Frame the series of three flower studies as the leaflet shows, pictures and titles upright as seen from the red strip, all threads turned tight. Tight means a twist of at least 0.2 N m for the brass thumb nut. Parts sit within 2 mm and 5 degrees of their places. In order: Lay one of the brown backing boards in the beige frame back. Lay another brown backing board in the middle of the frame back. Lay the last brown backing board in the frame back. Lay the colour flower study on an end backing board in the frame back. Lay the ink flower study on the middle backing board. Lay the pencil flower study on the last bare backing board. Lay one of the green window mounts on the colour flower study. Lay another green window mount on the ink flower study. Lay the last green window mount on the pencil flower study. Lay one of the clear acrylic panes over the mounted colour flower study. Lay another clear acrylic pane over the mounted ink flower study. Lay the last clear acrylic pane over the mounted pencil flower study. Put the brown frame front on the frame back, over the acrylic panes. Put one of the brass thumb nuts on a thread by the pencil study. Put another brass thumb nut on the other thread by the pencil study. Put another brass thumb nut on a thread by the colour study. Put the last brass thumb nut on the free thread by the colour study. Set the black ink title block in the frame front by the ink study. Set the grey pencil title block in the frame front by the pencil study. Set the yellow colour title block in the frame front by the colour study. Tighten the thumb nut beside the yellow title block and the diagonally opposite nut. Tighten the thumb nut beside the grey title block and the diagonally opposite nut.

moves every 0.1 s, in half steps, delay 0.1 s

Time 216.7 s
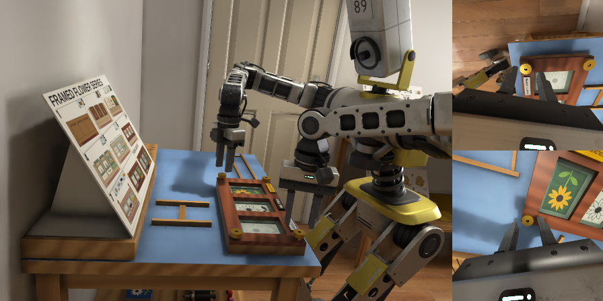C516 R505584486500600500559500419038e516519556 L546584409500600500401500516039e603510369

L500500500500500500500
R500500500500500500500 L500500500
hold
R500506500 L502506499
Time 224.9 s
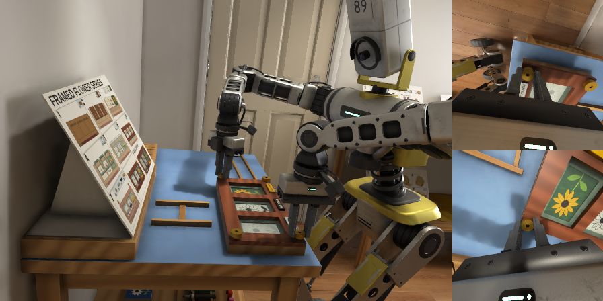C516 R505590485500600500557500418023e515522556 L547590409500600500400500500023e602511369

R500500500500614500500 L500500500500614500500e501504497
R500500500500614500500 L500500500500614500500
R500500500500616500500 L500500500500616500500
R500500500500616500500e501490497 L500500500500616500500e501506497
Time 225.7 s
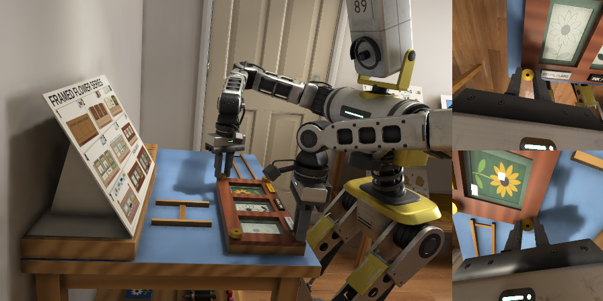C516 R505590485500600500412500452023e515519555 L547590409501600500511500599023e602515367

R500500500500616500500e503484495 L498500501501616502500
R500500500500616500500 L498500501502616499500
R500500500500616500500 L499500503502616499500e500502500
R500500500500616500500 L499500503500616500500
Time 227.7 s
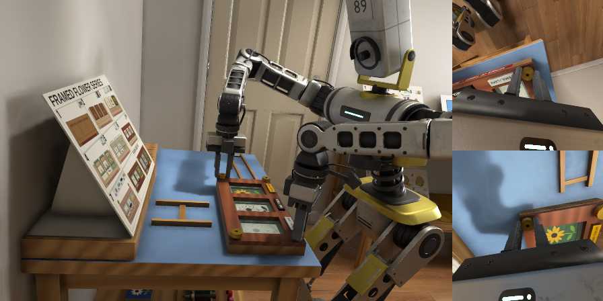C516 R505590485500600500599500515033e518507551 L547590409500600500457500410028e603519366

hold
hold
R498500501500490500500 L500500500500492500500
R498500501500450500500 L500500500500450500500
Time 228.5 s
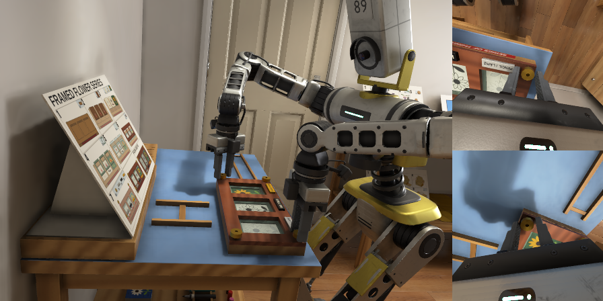C516 R505590485500600500567500574032e517510552 L547590409500600500523500403032e603519366

R500500500500378500500 L500500500500378500500
R500500500500378500500e498508501 L500500500500378500500
R500502500500378500500 L500500500500378500500
R499500498500378500500 L500500500500378500500e499492503
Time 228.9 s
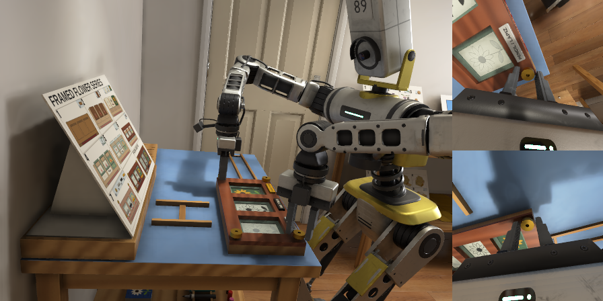C516 R505590485500600500473500596032e516514553 L547590409500600500595500468032e602517367

R500500500500380500500 L500500500500378500500
R500500500500380500500 L500500500500378500500
R500500500500378500500 L500500500500378500500e499492503
R500500500500378500500 L500500500500378500500
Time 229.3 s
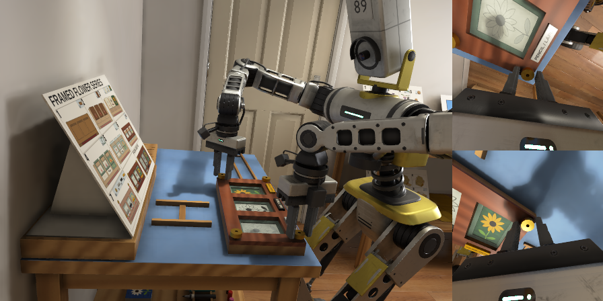C516 R505590485500600500413500550032e516516554 L547590409500600500590500544032e602517367

R500500500500378500500e499506504 L500498500500378500500
R500500500500378500500 L500500500500378500500
R500498500500378500500 L500500500498378501500
R500500500500378500500e499506504 L500500500498380501500e499490503
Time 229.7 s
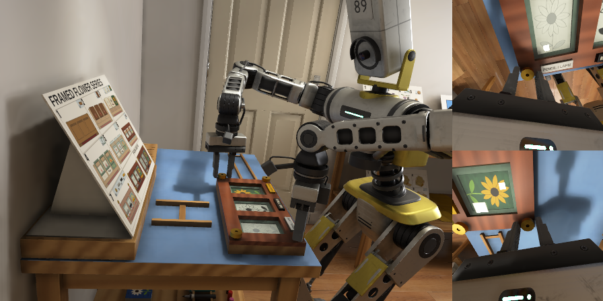C516 R505590485500600500407500463032e515518554 L547590409500600500522500598032e602515367

R500500500500378500500 L500500500500380500500
R500500500500378500500 L500500500500378500500
R500500500500378500500 L500500500500378500500e501492502
R500500500500378500500 L500498500500378500500
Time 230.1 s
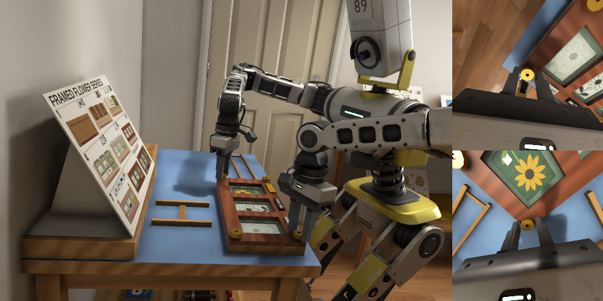C516 R505590485500600500471500404032e515520555 L547590409500600500438500578032e602514368

R500500500500378500500e500502500 L500500500500378500500
R500500500500378500500 L500500500500378500500
R500500500500384500500 L500500500500384500500e497488505
R500500500500414500500 L500500500500412500500
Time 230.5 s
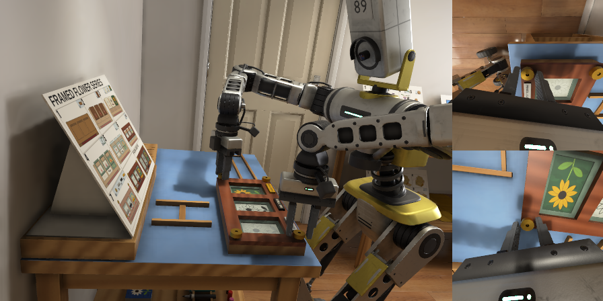C516 R505590485500600500556500417032e515521556 L547590409500600500400500501032e602513368

R500500500500446500485 L500500500500446500485
R500500500500474500500 L500500500500476500500
L500500500500492500500
hold
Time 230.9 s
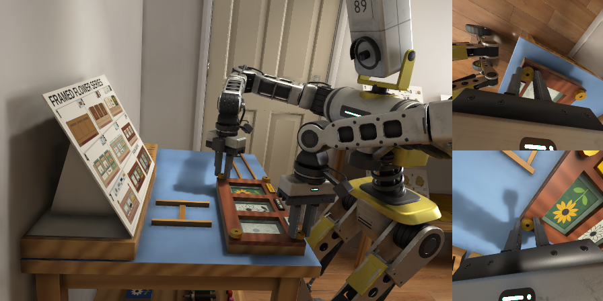C516 R505590485500600500581500441023e515522556 L547590409500600500406500467023e602511369

R500500500502508499500 L500500500500508500492
R500500500502548499492 L500500500500548500500
R500500500500590500500e501490496 L500500500500590500500
R500500500500610500500 L500500500500610500500
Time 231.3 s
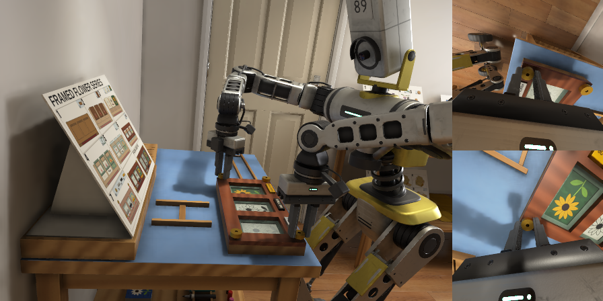C516 R505590485500600500557500418023e515521555 L547590409500600500400500499023e602512368

R500500500500614500500 L500500500500614500500e498502501
R502500499500616500500 L500500500500616500500
R502500499500616500500 L500500500500616500500
R502500499500616500500 L500500500500616500500
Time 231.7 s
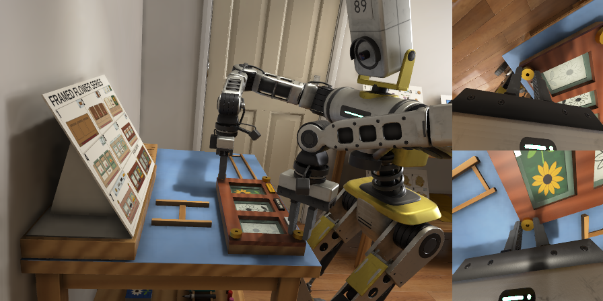C516 R505590485500600500487500401023e515520555 L547590409500600500426500567023e602513368

R502500499500616500500e501488497 L500500500500616500500e500504500
R502500499500614500500 L500500500500614500500
R500500500500614500500 L498500501500614500500
R500500500500616500500 L498500501500616500500e499504498
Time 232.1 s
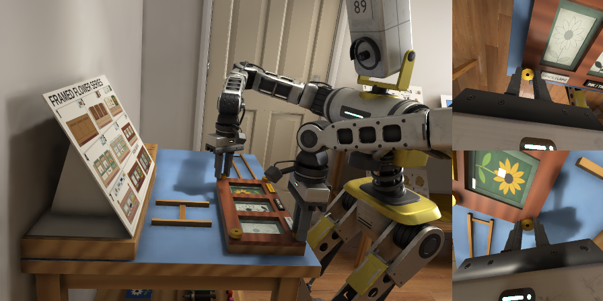C516 R505590485500600500417500444023e515519555 L547590409500600500500500600023e602514368

R502500499500616500500 L498500501501616502500
R502500499500616500500e503484495 L500500500501616502500
R500500500500616500500 L501500502500616500500
R500500500500614500500 L499500503500616500500e498502501
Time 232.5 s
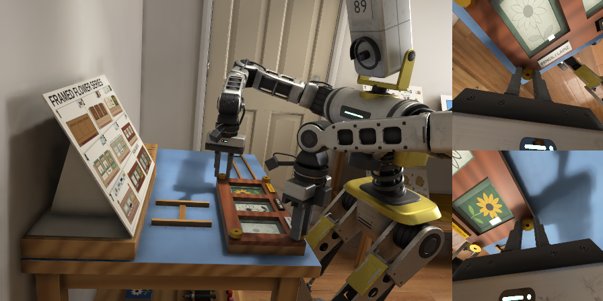C516 R505590485500600500406500535023e516516554 L547590409500600500582500558023e603516367

R500500500500614500500 L499500503502616499500
R500500500500616500500 L501500502502616499500
R500500500500616500500 L501500502500614500500e501506497
R500500500500616500500 L501500502500614500500
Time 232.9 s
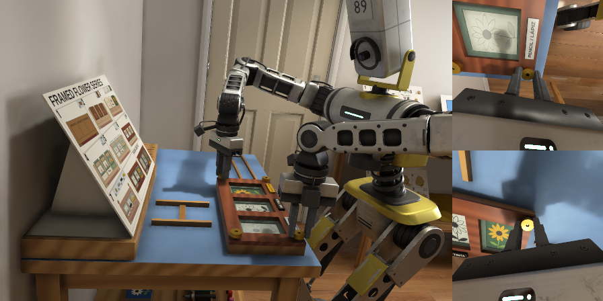C516 R505590485500600500464500593023e516514554 L547590409500600500597500477023e603517367

R500500500500616500500 L501500502500616500500e500500500
R500500500500616500500 L501500502500616500500
R500500500500614500500e504482492 L501500502499616498500
R500500500500614500500 L501500502499616498500
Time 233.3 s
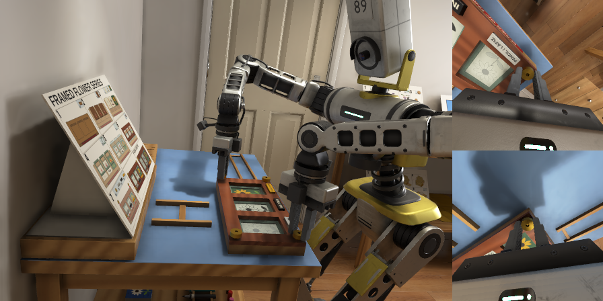C516 R505590485500600500536500593023e517513553 L547590409499600500556500417023e603518367

R500500500500616500500 L501500502500616500500
R500500500500616500500 L501500502500614500500e500502500
R500500500500608500500 L501500502500606500500
R500500500500568500500 L501500502500568500500
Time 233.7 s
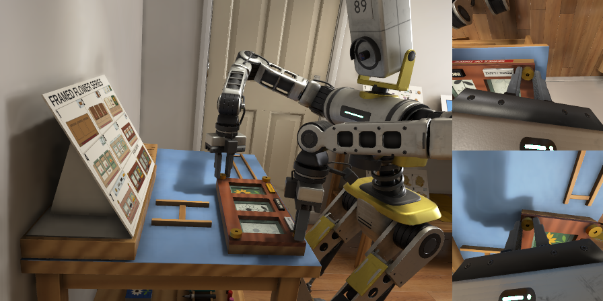C516 R505590485500600500594500535023e517509552 L547590409499600500476500403023e603519366

R500500500500526500500 L500500500500526500500
hold
hold
R500500500500500500510 L500500500500500500510
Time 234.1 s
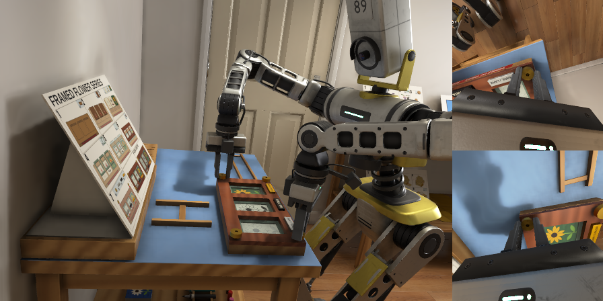C516 R505590485500600500599500515023e518508551 L547590409499600500457500410023e603519366

R500500500500500500509 L500500500500500500509
hold
hold
R500500500500490500500 L500500500499492498500
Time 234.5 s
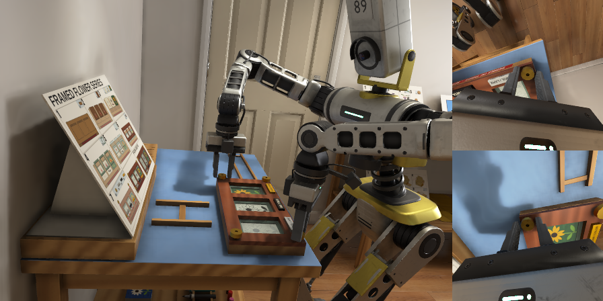C516 R505590485500600500599500515032e518508551 L547590409499600500457500410032e603519366

R500500500500450500500 L500500500500450500500
R500500500500406500500e497508503 L500500500500406500500e501492502
R500500500500384500500 L502500499500384500500
R500500500500378500500 L500500500500378500500
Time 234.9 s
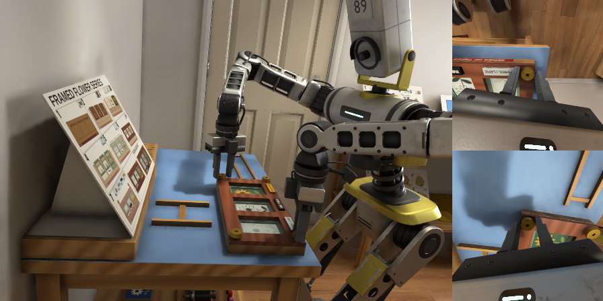C516 R505590485500600500582500558032e517510552 L547590409500600500501500400032e603519366

R500500500500378500500 L500500500500378500500e499492503
R500500500500378500500 L500500500500378500500
R500500500500378500500e499506503 L500498500500378500500
R500500500500378500500 L500500500500378500500
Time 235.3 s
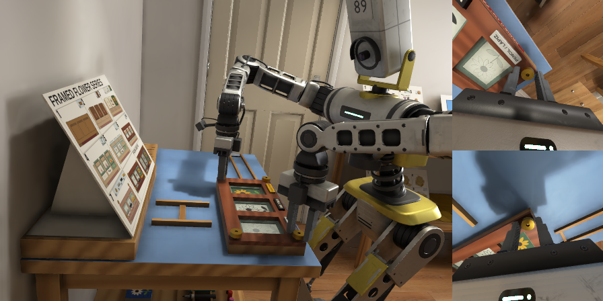C516 R505590485500600500506500600032e516513553 L547590409500600500579500438032e602517367

R500498500500378500500 L500500500500378500500
R501500502500378500500 L500500500500378500500e501492502
R500502500500378500500 L500500500500378500500
R500500500500378500500 L500500500498378501500
